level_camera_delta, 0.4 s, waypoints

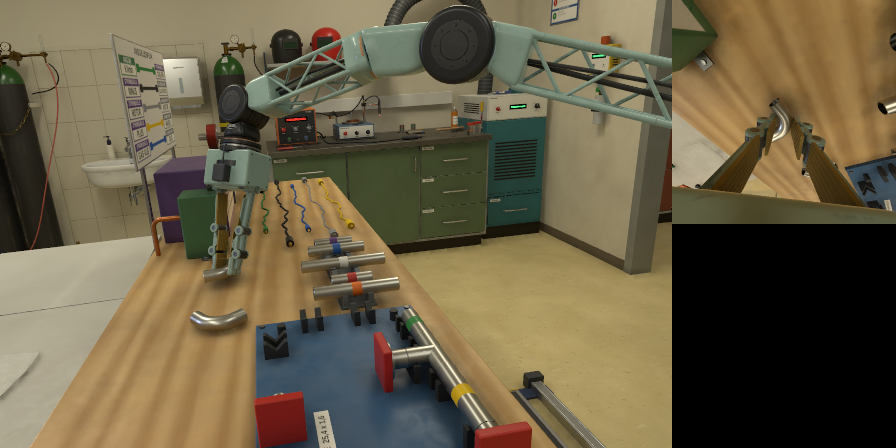R -258 352 940, -17 94 -31, 88 0 -48, 30. Base. Camera 394, -2 29 96, 100 6 0

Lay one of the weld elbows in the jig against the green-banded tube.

R555448461505475500470 B500500500
